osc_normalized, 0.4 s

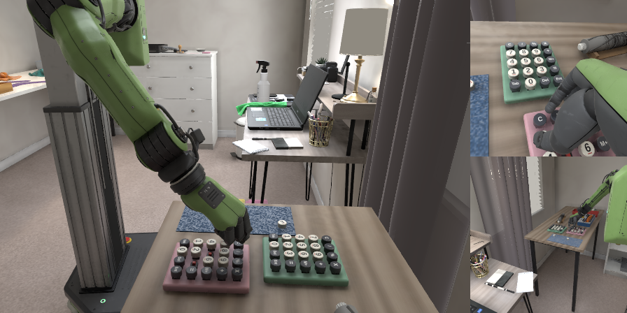R 371 -602 58, 16 34 -93, 76 -64 -11, 17, tips 15 24 124, 15 69 125, 6 43 70, -10 40 63. Base. Camera 336 -1141 434, 7 93 -37, 100 -7 1

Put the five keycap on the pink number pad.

[0.075, 0.445, -0.079, -0.171, 0.027, 0.001, 0.65, 0.000, 0.000, 0.000, 0.000, 0.000, 0.000, 0.000, -0.002, 0.015, 0.000, -0.001, 0.006, 0.000, 0.000, 0.000]
